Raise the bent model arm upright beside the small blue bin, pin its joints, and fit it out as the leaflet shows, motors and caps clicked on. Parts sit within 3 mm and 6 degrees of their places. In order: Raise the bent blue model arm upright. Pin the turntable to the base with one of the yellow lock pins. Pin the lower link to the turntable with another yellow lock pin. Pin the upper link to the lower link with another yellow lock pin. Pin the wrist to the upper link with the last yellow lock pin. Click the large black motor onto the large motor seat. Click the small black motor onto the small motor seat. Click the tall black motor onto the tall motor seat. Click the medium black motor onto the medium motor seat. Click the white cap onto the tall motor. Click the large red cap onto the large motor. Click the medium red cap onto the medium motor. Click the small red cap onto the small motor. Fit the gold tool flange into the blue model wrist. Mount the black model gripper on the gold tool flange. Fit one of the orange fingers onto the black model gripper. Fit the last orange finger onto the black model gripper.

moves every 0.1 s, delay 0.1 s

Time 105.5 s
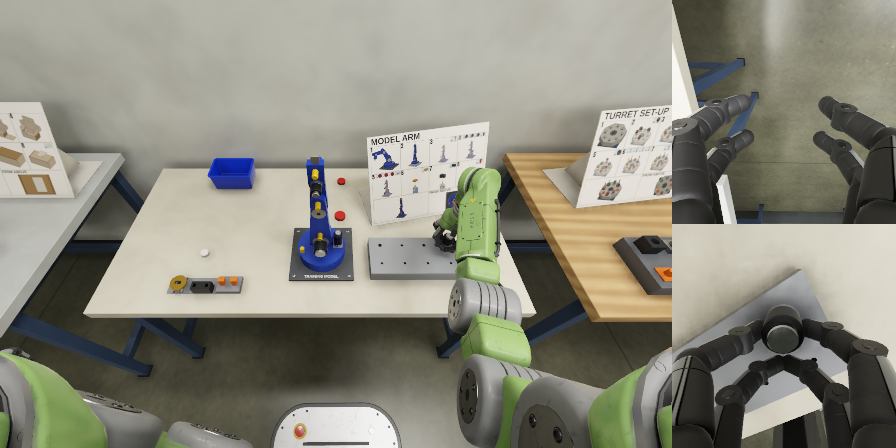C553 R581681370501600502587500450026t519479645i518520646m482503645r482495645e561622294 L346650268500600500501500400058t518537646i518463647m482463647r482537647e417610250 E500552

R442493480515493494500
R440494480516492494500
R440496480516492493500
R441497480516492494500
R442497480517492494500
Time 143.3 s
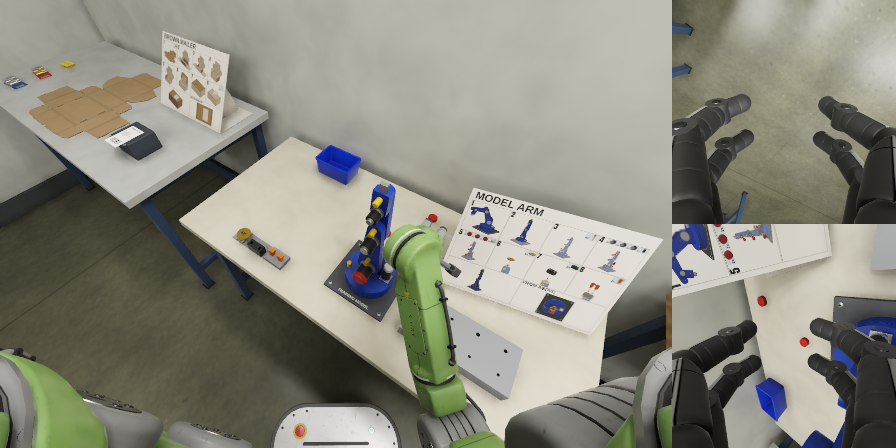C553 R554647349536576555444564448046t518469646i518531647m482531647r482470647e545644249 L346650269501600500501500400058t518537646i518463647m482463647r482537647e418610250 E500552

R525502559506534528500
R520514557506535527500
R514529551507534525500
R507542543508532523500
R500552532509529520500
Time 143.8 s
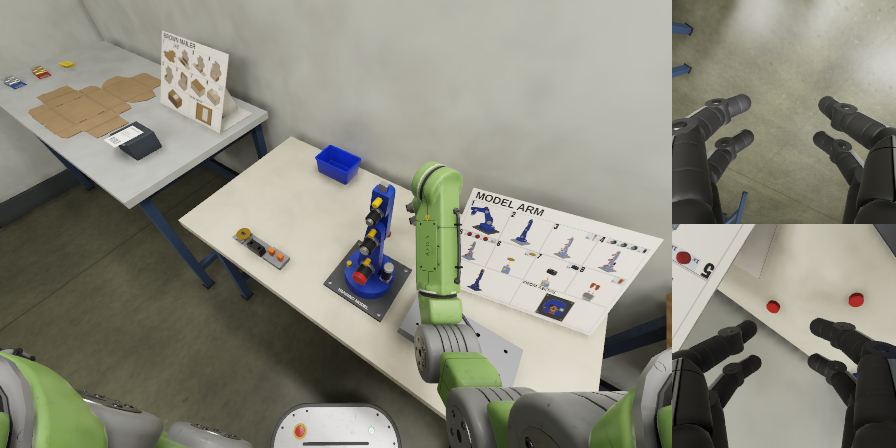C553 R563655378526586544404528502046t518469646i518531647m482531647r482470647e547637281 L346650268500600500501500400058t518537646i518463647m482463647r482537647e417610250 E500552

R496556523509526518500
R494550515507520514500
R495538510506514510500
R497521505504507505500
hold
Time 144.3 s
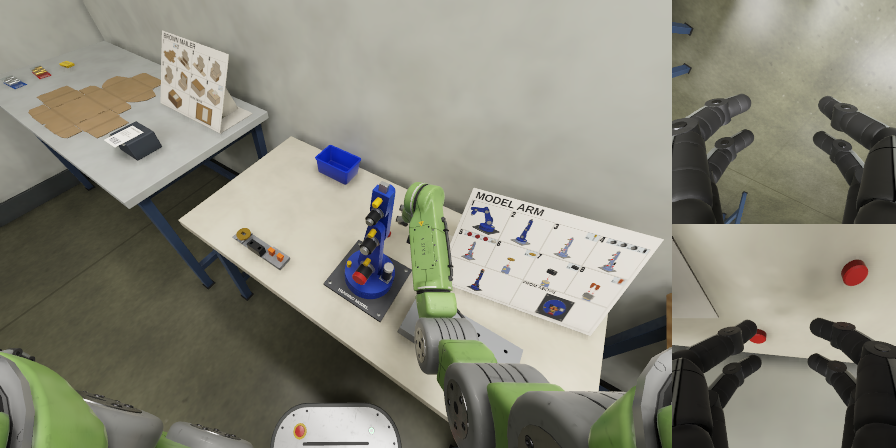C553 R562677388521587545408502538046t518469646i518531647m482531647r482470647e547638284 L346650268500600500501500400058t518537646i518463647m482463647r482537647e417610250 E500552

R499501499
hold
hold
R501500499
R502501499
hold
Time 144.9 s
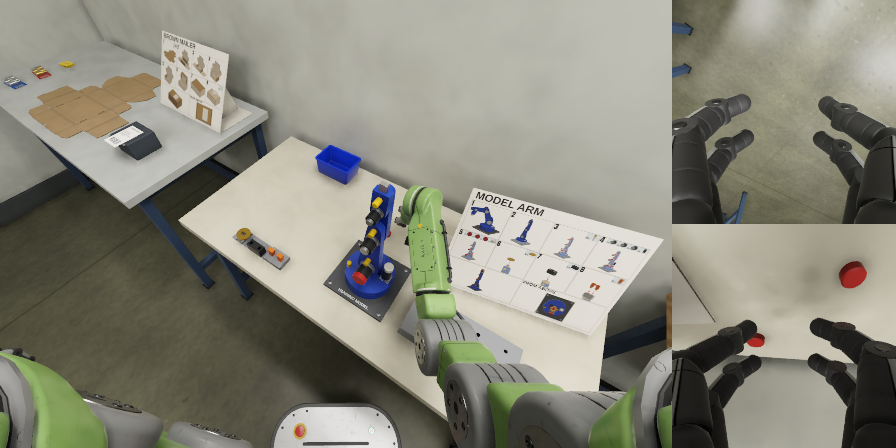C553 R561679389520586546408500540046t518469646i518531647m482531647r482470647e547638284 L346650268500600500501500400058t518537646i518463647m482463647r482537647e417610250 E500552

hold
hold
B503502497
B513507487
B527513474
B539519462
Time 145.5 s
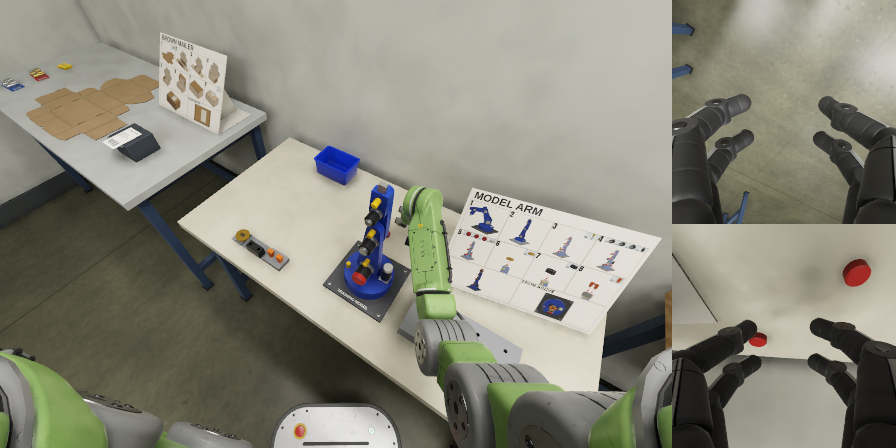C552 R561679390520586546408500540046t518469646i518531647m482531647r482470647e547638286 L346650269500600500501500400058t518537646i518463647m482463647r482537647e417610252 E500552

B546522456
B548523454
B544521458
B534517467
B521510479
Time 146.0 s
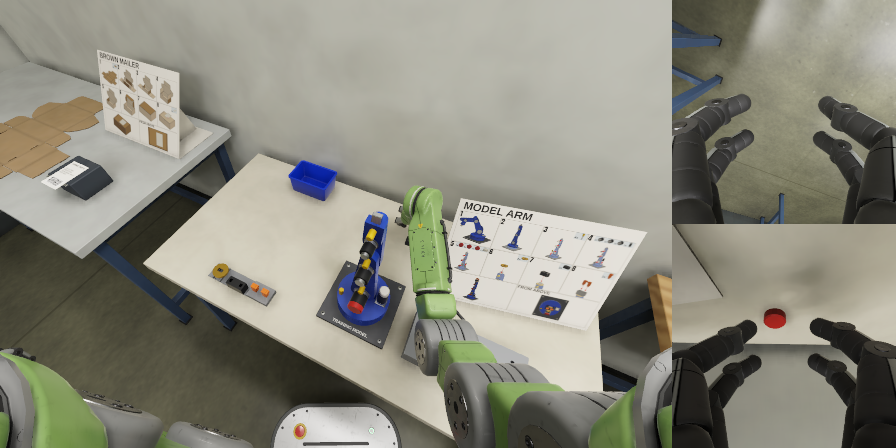C553 R562680388521587546408501540046t518469646i518531647m482531647r482470647e548638284 L347651268501600499501499400058t518537646i518463647m482463647r482537647e418610252 E500552

hold
hold
hold
hold
hold
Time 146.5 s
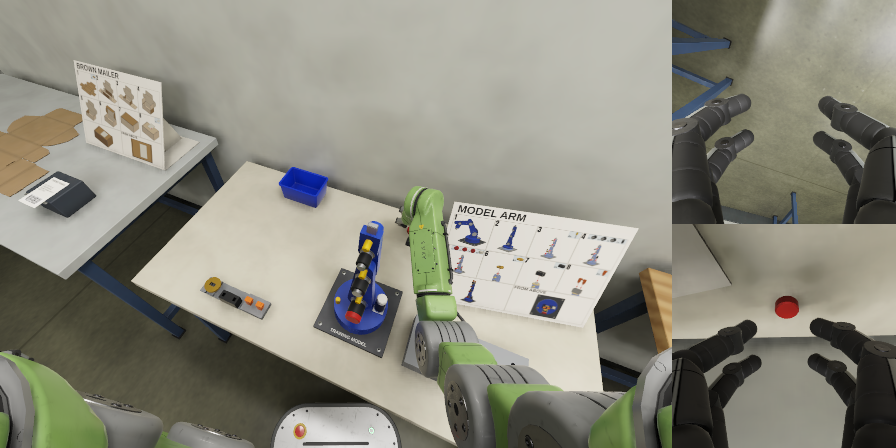C553 R561679388520586546408500540046t518469646i518531647m482531647r482470647e547638283 L346650268500600500501500400058t518537646i518463647m482463647r482537647e417610250 E500552

hold
hold
hold
hold
hold
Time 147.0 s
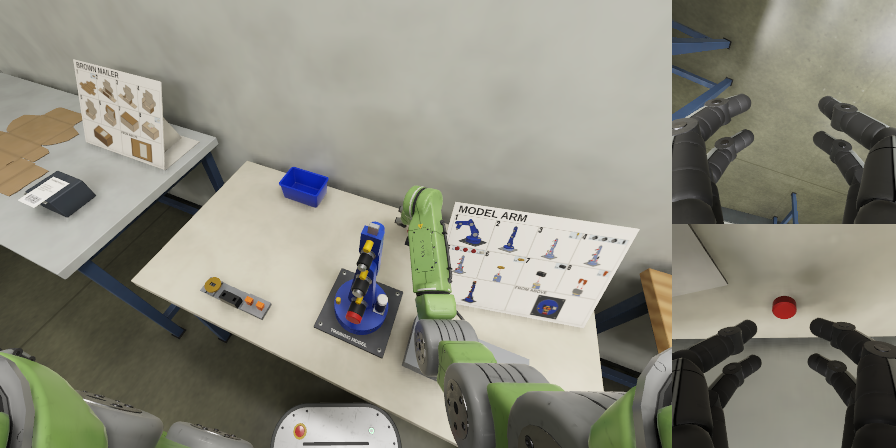C553 R561680388521587546408501540046t518469646i518531647m482531647r482470647e548638283 L346650268501600499501499400058t518537646i518463647m482463647r482537647e418610249 E500552

R503507505
R505515511
R506519513
R506519512500500501500
R506518511
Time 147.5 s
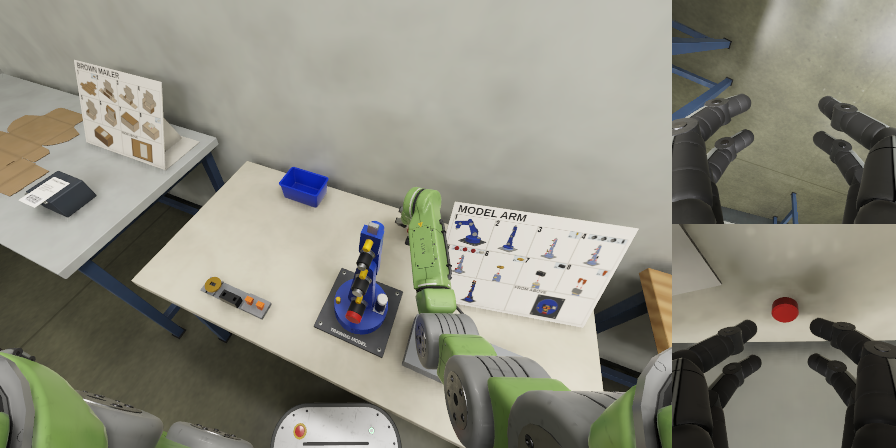C553 R563685392521587546408501540046t518469646i518531647m482531647r482470647e548637287 L346650268501600500501500400058t518537646i518463647m482463647r482537647e418610250 E500552

R506517511
R505516510
R504513508
R502507504
hold
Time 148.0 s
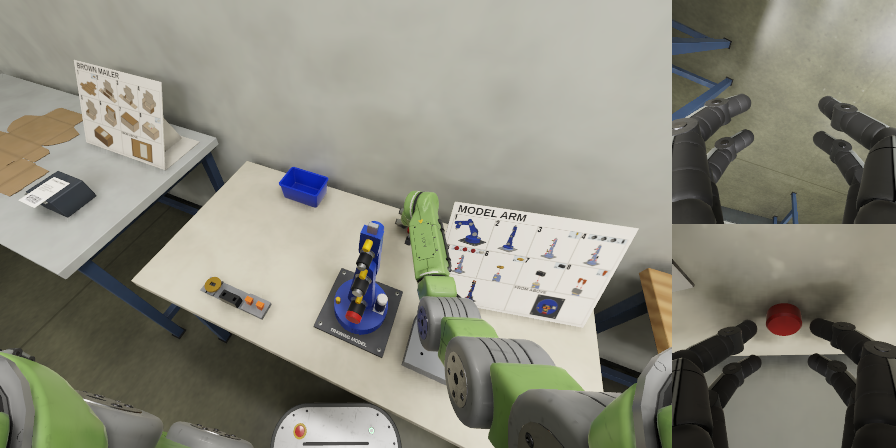C553 R565694398520587545408500540046t518469646i518531647m482531647r482470647e549633293 L346650268500600500501500400058t518537646i518463647m482463647r482537647e417610250 E500552

hold
hold
R501499499
hold
hold
hold
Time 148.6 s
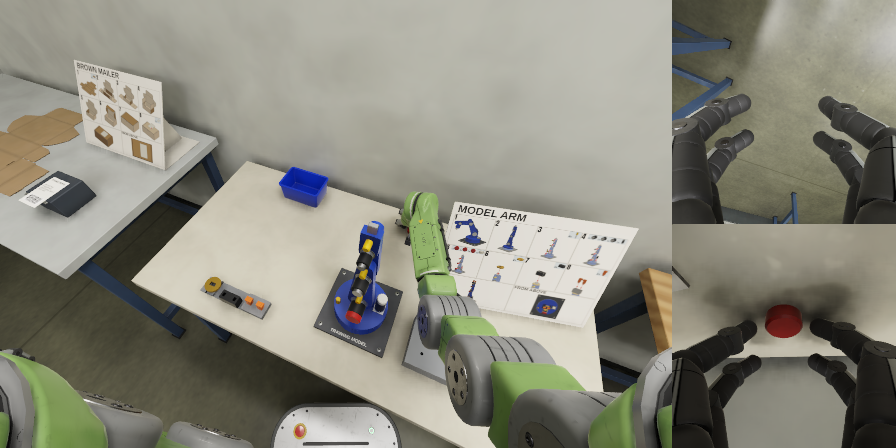C553 R565694399520587546408500540046t518469646i518531647m482531647r482470647e549633293 L346650268500600500501500400058t518537646i518463647m482463647r482537647e417610250 E500552

hold
R501500500t500504500i500495500m500495500r500505500
R501501500
R501501500t500504500i500495500m500495500r500505500
Rt500504500i500495500m500495500r500505500
Rt500504500i500495500m500495500r500505500
Rt500504500i500495500m500495500r500505500
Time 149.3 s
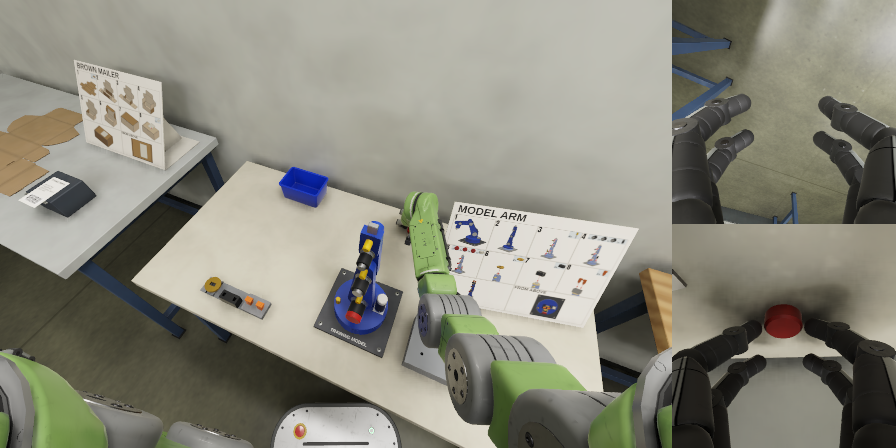C553 R565695399520587546408500540035t518474646i518525647m482525647r482475647e549632294 L346650268500600500501500400058t518537646i518463647m482463647r482537647e417610250 E500552

Rt500504500i500495500m500495500r500505500
Rt500499500i500499500m500495500r500505500
Rm500495500r500505500
Rm500495500r500505500
Rm500495500r500505500
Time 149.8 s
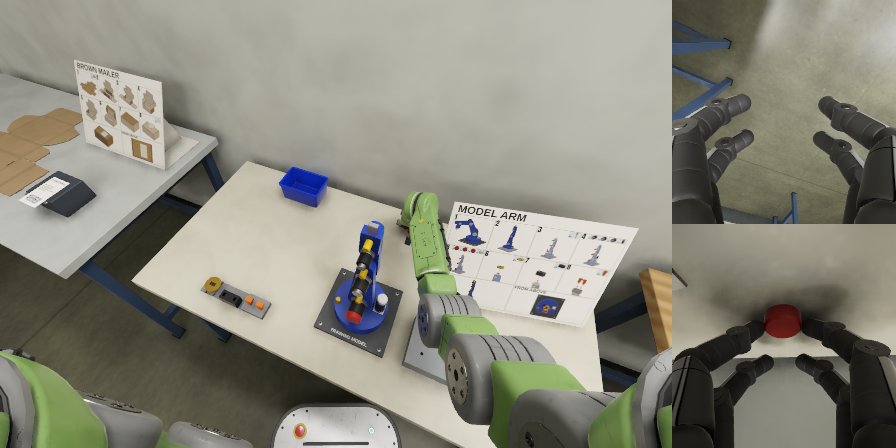C553 R565695399520587546408500540032t518476647i518523647m482518647r482483647e549632294 L346650268501600500501500400058t518537646i518463647m482463647r482537647e417610250 E500552

Rm500495500r500505500
Rm500495500r500505500
Rm500495500r500505500
Rm500495500r500505500
Rm500495500r500505500
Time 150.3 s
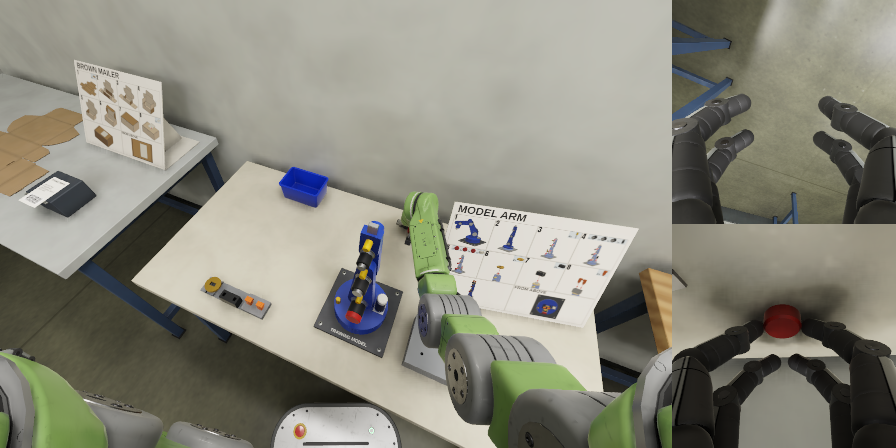C553 R565695399520587546408500540032t518475646i518523647m482510647r482490647e549632294 L346650268500600500501500400058t518537646i518463647m482463647r482537647e417610250 E500552

Rt500501500i500497499m500498499r500502499
Rt500515496i500478492m500481490r500519490
Rt500528488i500461480m500466476r500534476
Rt500531485i500458476m500462472r500538472
Rt500524489i500466483m500470480r500530480
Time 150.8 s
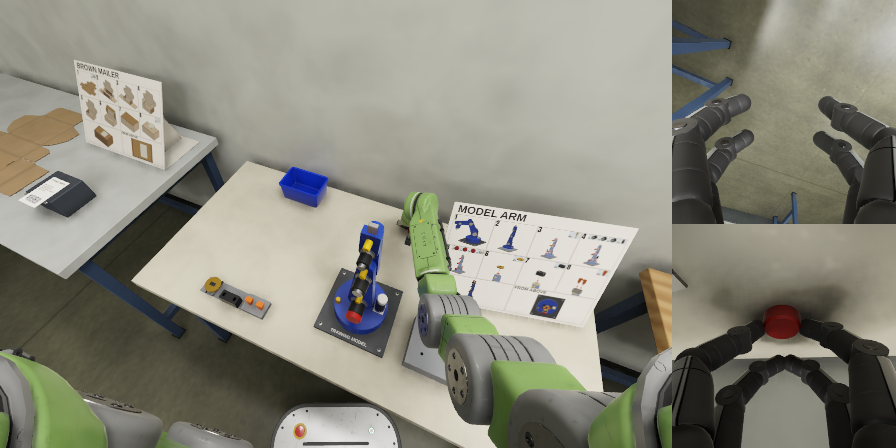C553 R565695399520587546408500540027t518478646i518520646m482505645r482495645e549632294 L346650268500600500501500400058t518537646i518463647m482463647r482537647e417610250 E500552

Rt500517494i500475490m500478488r500522488
R500498499t500515495i500477491m500480489r500520489
R500491498
R499482496
R495472488
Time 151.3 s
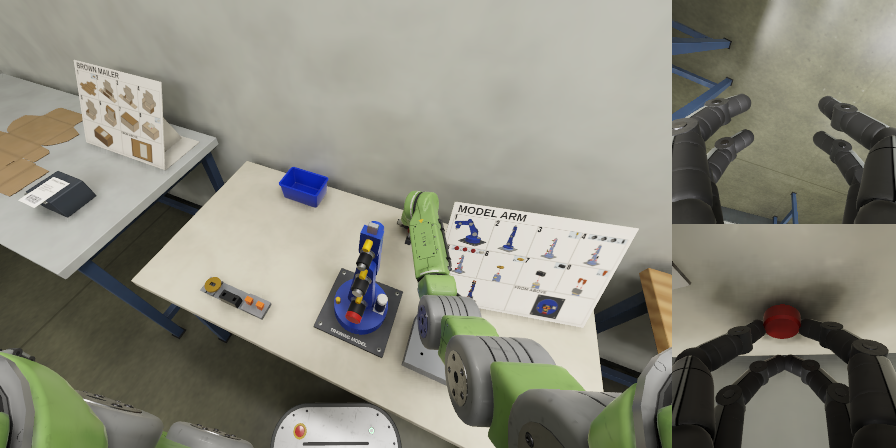C553 R565693398520587546408500540027t518478646i518520646m482505645r482495645e549633293 L346650268500600500501500400058t518537646i518463647m482463647r482537647e417610250 E500552

R492467481t500518493i500474489m500477487r500522487
R492470480t500521491i500469486m500473483r500527483
R494477484t500525489i500465482m500469479r500531479
R497488491500501500500t500528487i500461478m500465475r500534475
Rt500531484i500457474m500462470r500538470
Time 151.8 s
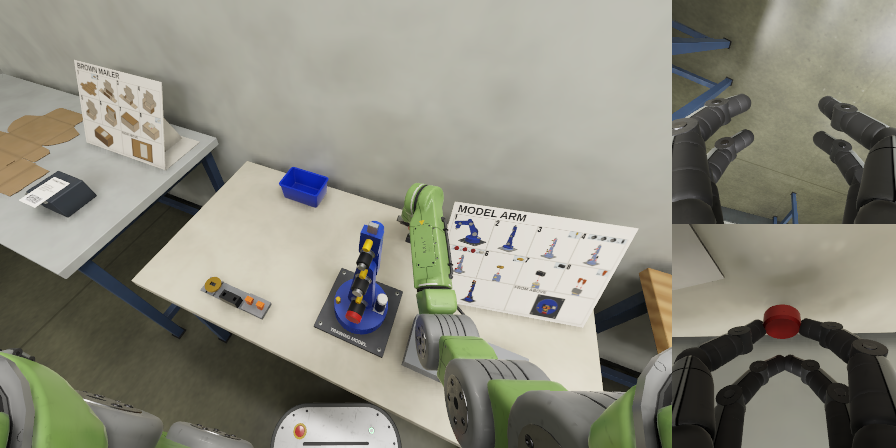C553 R562679391520586546408500540026t518478646i518520646m482505645r482495645e548637286 L346650268501600500501500400058t518537646i518463647m482463647r482537647e417610250 E500552

Rt500530485i500458475m500463472r500537472
R501499500t500523490i500466483m500470480r500530480
Rt500516494i500474489m500478487r500522487 B499500501
Rt500515495i500476491m500480489r500520489 B492496508
B479489521
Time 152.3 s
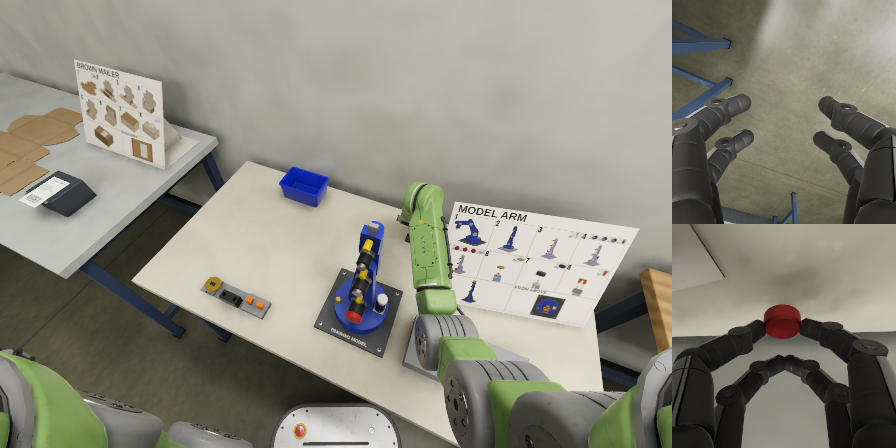C553 R562679390520587546409500541026t518478646i518520646m482505645r482495645e548637285 L346650268500600500501500400058t518537646i518463647m482463647r482537647e417610250 E500552

B466481535
B456476545
B452474549
B455475547
B463480538
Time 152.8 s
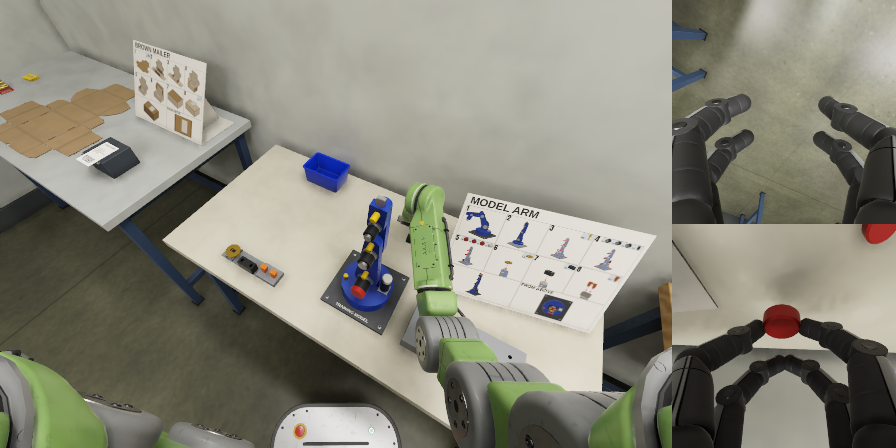C552 R562678390520586546409500541027t518477646i518520646m482505645r482495645e548637288 L347650268500600500501500400058t518537646i518463647m482463647r482537647e417610255 E500552

B476487525
B490495511
hold
hold
hold
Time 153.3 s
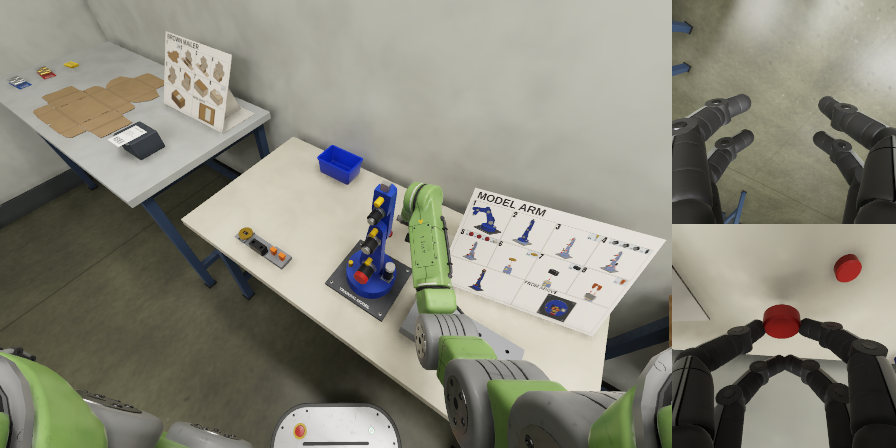C553 R561679391520587546409500541027t518477646i518520646m482505645r482495645e547637286 L346650269500600500501500400058t518537646i518463647m482463647r482537647e417610250 E500552

hold
hold
hold
hold
hold
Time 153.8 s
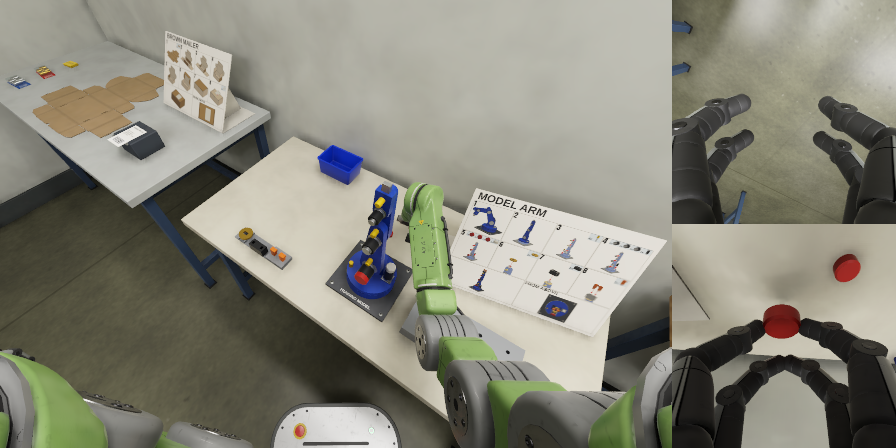C553 R561678391520587546409500541027t518477646i518520646m482505645r482495645e547637286 L346650268500600500501500400058t518537646i518463647m482463647r482537647e417610250 E500552

hold
R501498497501499499500
R502493488503496493500
R503488477506491486500
R504483464509486477500t500518493i500475489m500477487r500522487
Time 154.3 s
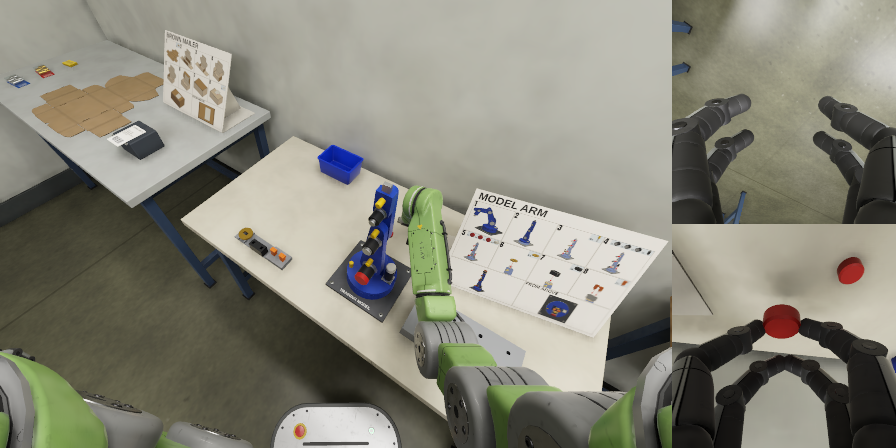C553 R562677387524584549407505537027t518477646i518520646m482505645r482495645e547638283 L346650268500600500501500400058t518537646i518463647m482463647r482537647e417610250 E500552

R504478455511482471500t500522491i500470486m500473483r500527483
R504476452512481467500t500525489i500465482m500469479r500531479
R502476452511481465500t500528487i500461478m500465475r500534475
R499477453509483464500t500531484i500457474m500462470r500538470
R496477455508485462500t500533482i500454470m500459466r500541466
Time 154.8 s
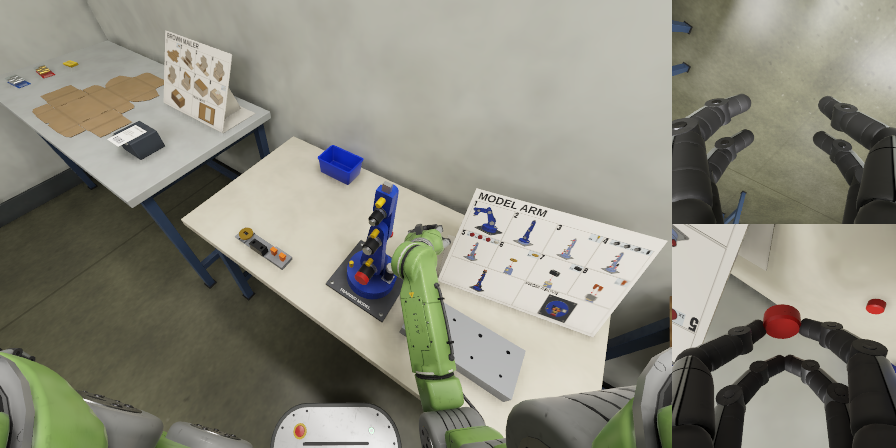C553 R564665365542554573415551512026t518478646i518520646m482505645r482495645e546648249 L346650268501600500501500400058t518537646i518463647m482463647r482537647e417610250 E500552

R491478456506486460500
R486479457504488459500r500540467
R480479459501491458500
R475479461499493456500
R469480463496496455500
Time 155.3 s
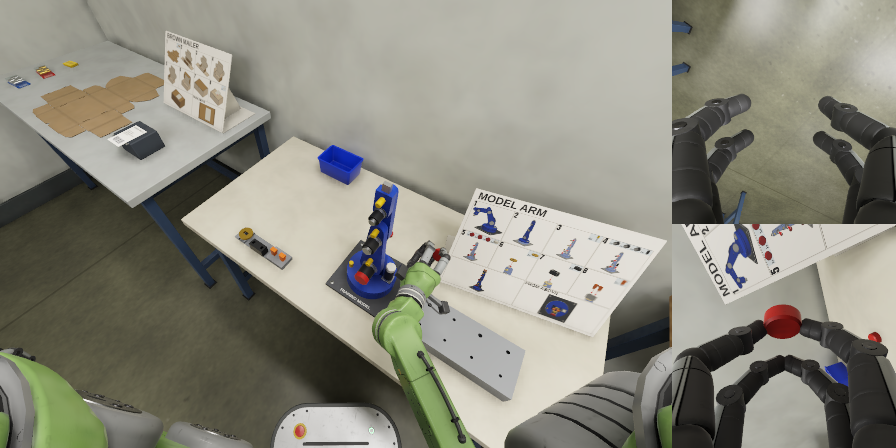C553 R556652343550515585469595501026t518479645i518520646m482505645r482496645e556646221 L346650269501600500501500400058t518537646i518463647m482463647r482537647e417610251 E500552

R464482466493498455500
R457484471487500455500
R452487475482502456500
R449491481476503459500
R449495488471503464500
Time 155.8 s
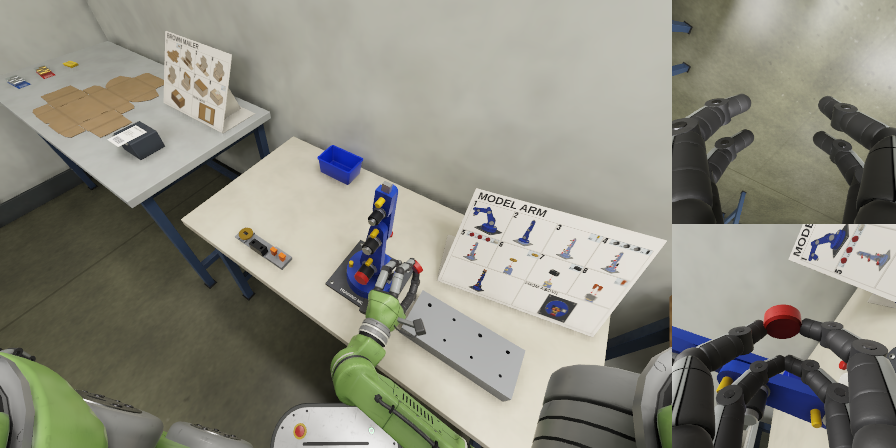C553 R534643327550495586546586478026t518479645i518520646m482505645r482496645e567645228 L346650269500600500501500400058t518537646i518463647m482463647r482537647e417610250 E500552

R453498494466502470500
R459501499463500475500
R468503503462497482500
R475505506462495487500
R483506509464494491500
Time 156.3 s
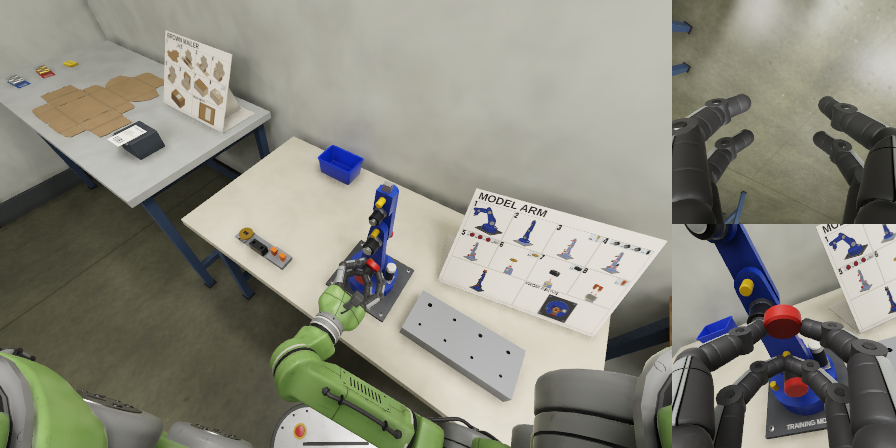C553 R513644326553525581576529442025t518479645i518520646m482505645r482496645e550647242 L347650269501600500501500400058t518537646i518463647m482463647r482537647e418610250 E500552

R490505512468494493500
R499503514480496497500
R505501513491498499500
R506500507t500530485i500456473m500462470r500538470
Rt500527488i500459477m500465475r500535475
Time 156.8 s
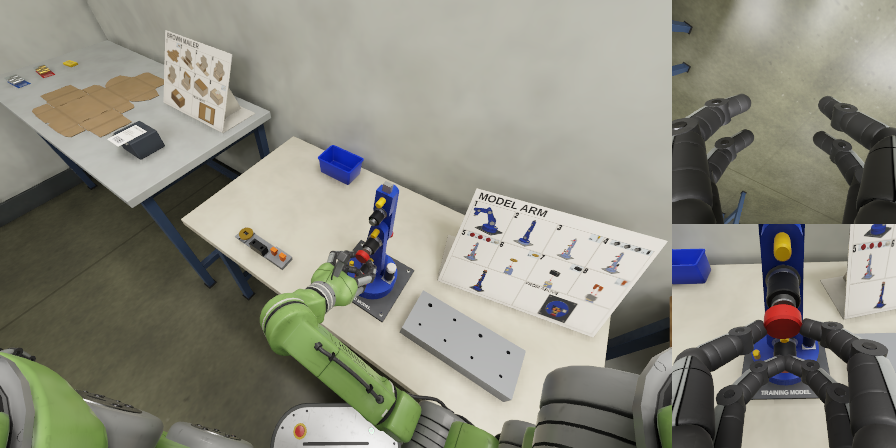C553 R511647332551550570581499441026t518479645i518520646m482505645r482496645e538645248 L347650269500600500501500400058t518537646i518463647m482463647r482537647e418610250 E500552

Rt500520492i500467484m500472482r500527482
R501499499t500514495i500476490m500480489r500519489
hold
R502500501501500500500r500520489
R504500502
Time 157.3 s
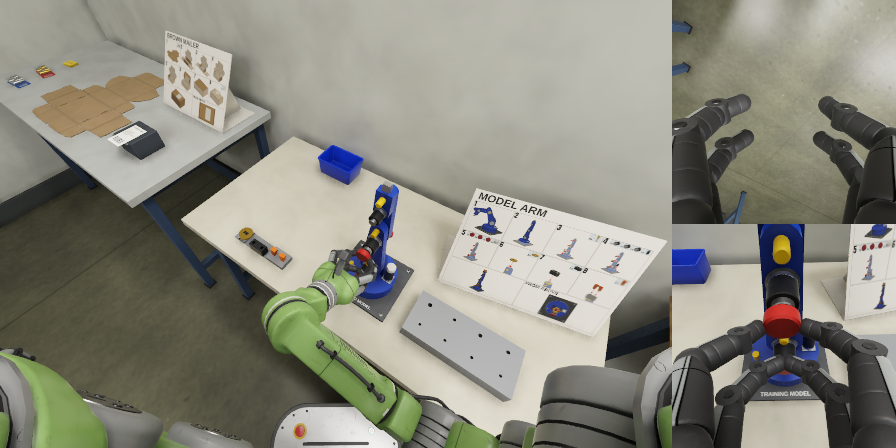C553 R511647332551550570581500441027t518478646i518520646m482505645r482495645e539645249 L347650269501600500501500400058t518537646i518463647m482463647r482537647e418610250 E500552

R504500503
R504500504
R504500504
R504500503
R505499504501500500500t500517494i500474489m500477487r500523487
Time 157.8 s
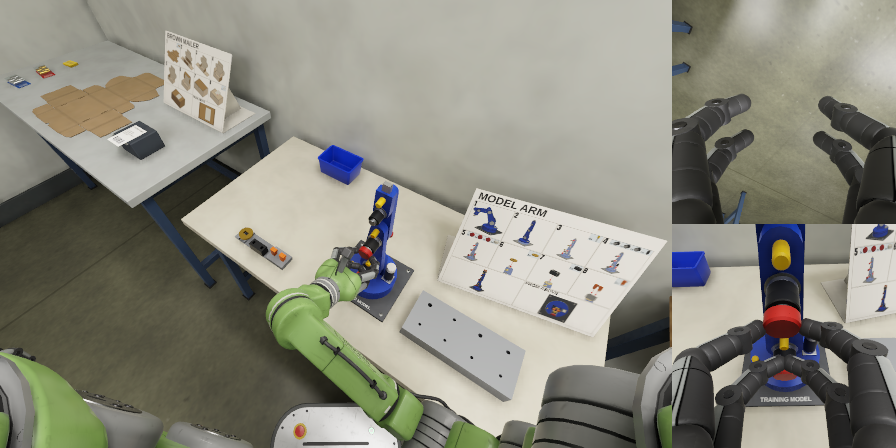C553 R513647335551549571581500441027t518478646i518520646m482505645r482495645e539645249 L347650269501600500501500400058t518537646i518463647m482463647r482537647e418610250 E500552

R505500505t500516495i500477490m500480489r500520489
R505500505t500517494i500474489m500478487r500523487
R505500506t500521491i500470485m500473483r500527483
R505500505t500524489i500465482m500469479r500531479
Rt501527487i500461478m500465475r500535475
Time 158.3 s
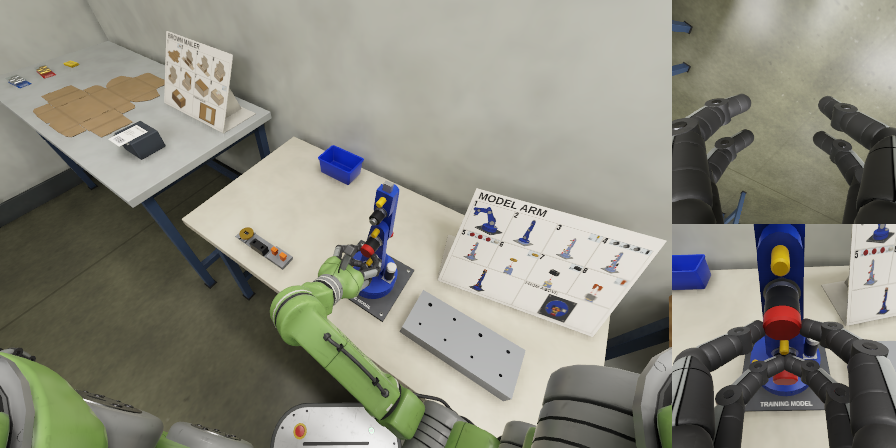C552 R514647336551549571581501441026t518478646i518520646m482505645r482495645e540645249 L347650269501600500501500400058t518537646i518463647m482463647r482537647e418610251 E500552

Rt501530486i500458475m500462471r500538471
Rt501533483i500454471m500459466r500541466
Rt500525489i500463481m500467477r500533477
R503500503t500509497i500486496m500487494r500512494
R502500501t500499500i500500501m500501500r500499500
R501500501t500499500i500501500m500501500r500499500
Rt500499500i500502500m500502500r500499500
Rt500498500r500499500
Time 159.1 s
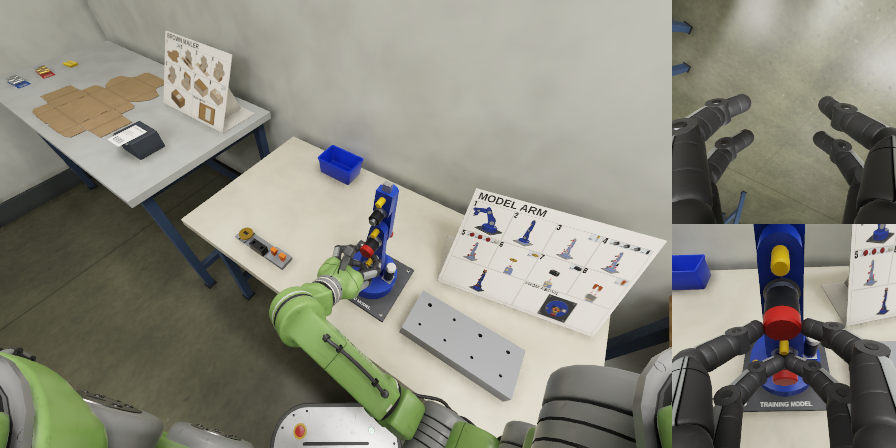C553 R513647336551549571581500441030t518476646i518522646m482507646r482493646e539645249 L347650269500600500501500400058t518537646i518463647m482463647r482537647e418610250 E500552

Rt500494500i500505500m500506500r500493500
R501499499t500488501i500511500m500518501r500482501
Rt500491501i500511500m500521501r500479501
Rt500496500i500505500
Rt500502500i500499500m500509500r500491500
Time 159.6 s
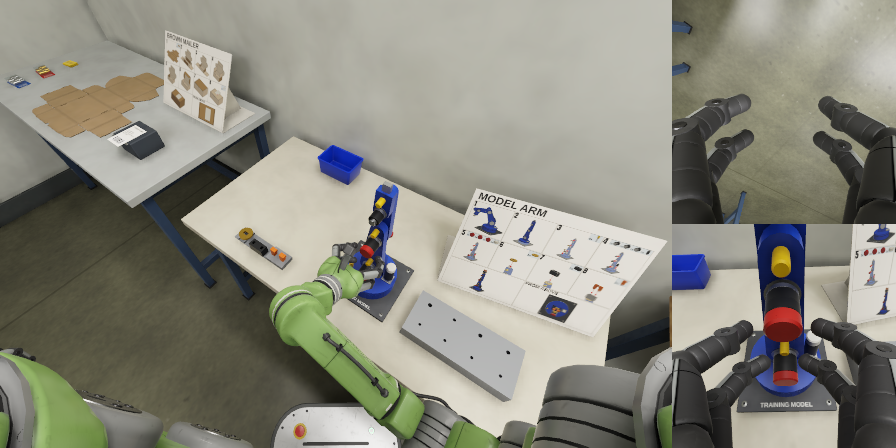C553 R514647336551549571581500441050t518466646i518531646m482521647r482479647e539645249 L347650269501600500501500400058t518537646i518463647m482463647r482537647e418610250 E500552

Rt500503500
Rt500503500
R501500497i500498500m500497500r500502500
R499501488500502503500t500504500i500496500m500497500r500503500
R500502478500504509500i500495499m500494499r500506499e506502495
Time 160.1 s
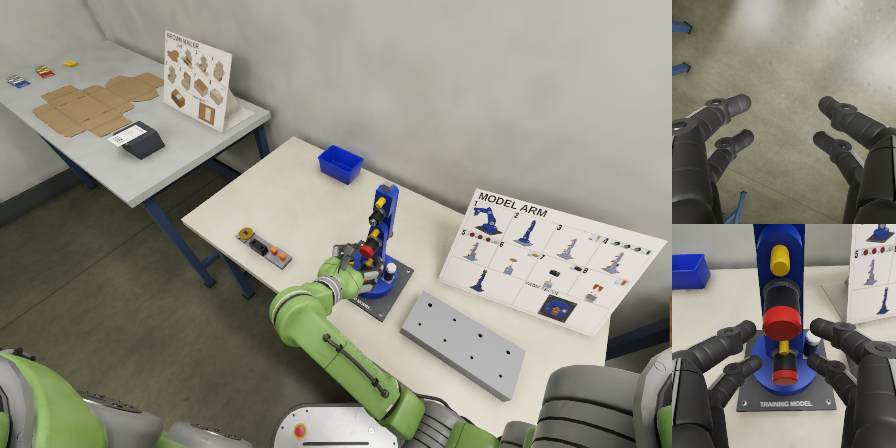C553 R514647336551549571581500441046t518469646i518531646m482530647r482470647e539645249 L347650269501600500501500400058t518537646i518463647m482463647r482537647e418610250 E500552

R516506471499508520500t500515496i500479494m500479493r500521493e520503487
R535511470499514531500t500501500i500499500m500498500r500501500
R543512478498518536500t500498501m500505502r500495502
R543512488497521537500m500511503
R539512501496523535500r500495501
